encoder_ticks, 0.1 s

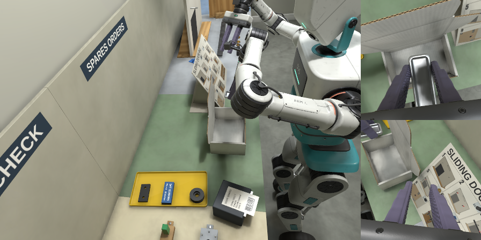R joints 57 68 -15 116 -73 97 -9, 417 -265 323, 35 51 -78, 83 -56 0, 34. L joints 113 14 -84 111 -83 93 90, 384 -12 257, 31 -4 -95, -13 -99 0, 41. Torso joints 387. Base. Camera 372 793 891, 22 -69 -69, -97 -18 -14
2695,2826,1883,3365,1220,3151,1940,34,3331,2207,1092,3309,1101,3104,3077,41,387,0,0,2048

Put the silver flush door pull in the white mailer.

2695,2825,1883,3365,1220,3150,1940,34,3292,2138,1032,3294,1041,3070,3185,34,387,0,0,2048
